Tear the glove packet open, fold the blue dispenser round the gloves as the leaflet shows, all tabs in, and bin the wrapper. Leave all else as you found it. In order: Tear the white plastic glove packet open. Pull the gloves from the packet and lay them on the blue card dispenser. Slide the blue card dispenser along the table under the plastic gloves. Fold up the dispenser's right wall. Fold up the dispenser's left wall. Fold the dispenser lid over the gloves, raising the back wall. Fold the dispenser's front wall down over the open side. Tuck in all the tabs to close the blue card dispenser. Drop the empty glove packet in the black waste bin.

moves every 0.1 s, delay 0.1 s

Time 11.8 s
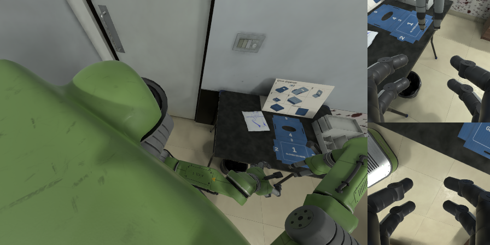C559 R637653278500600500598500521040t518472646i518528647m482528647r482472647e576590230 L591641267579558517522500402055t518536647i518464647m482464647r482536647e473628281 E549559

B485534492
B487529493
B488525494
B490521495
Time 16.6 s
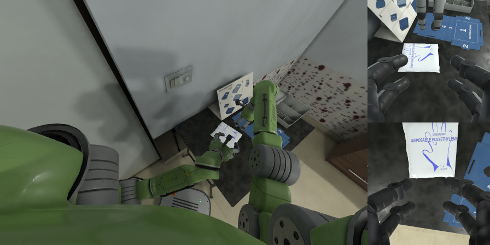C557 R570654357500600500557500582040t518472646i518528647m482528647r482472647e558591281 L543642318546558567583500444055t518536647i518464647m482464647r482536647e447629247 E506557

hold
hold
hold
hold
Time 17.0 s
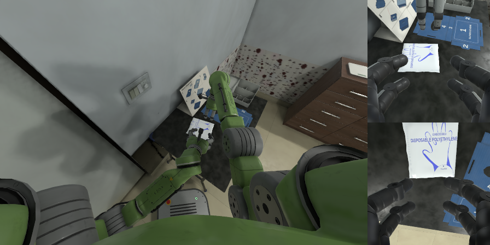C556 R541654369500600500538500593040t518472646i518528647m482528647r482472647e546591292 L524642325530558575593500463055t518536647i518464647m482464647r482536647e445629235 E494556

hold
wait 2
R500500499 L500500499
R500504499e500504501 L500504499e500504500
R500510499e500511501 L500510499e500511500
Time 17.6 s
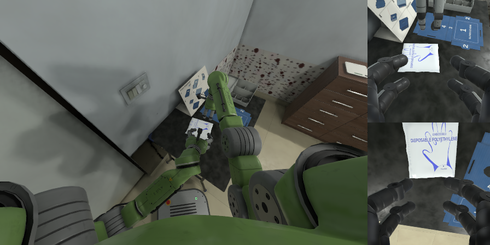C556 R540654369500600500537500593040t518472646i518528647m482528647r482472647e546591292 L523642325530558576593500463055t518536647i518464647m482464647r482536647e445629235 E493556

R499516499e500517501 L499516499e500517500
R499521499e500521501 L499521499e500520500
R500524499e500522501 L500525499e499522499
R500523499e500522500 L500524499e500521500
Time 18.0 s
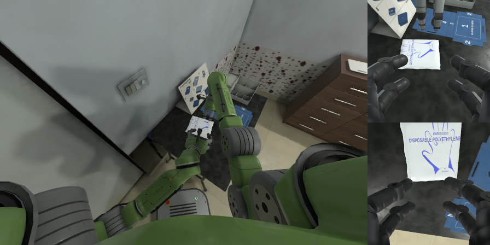C556 R540655369500600500537500593040t518472646i518528647m482528647r482472647e546590292 L523643325530558575593500463055t518536647i518464647m482464647r482536647e445628234 E493556

R500521499e500521500 L500520499e500520500
R500519499e500520501 L500519499e500520500
R500519499e500520501 L500520499e500520500
R500519499e500520500 L499520499e500520500
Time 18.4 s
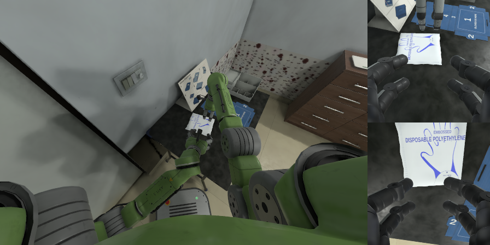C556 R540656369500600500537500593040t518472646i518528647m482528647r482472647e546590292 L523644325530558575593500463055t518536647i518464647m482464647r482536647e445629234 E493556

R499519499e500520500 L499519499e500520500
R499519499e500520500 L500518499e501520500
R500517499e500519501 L500517499e501520501
R500518499e500520501 L500519499e500520500
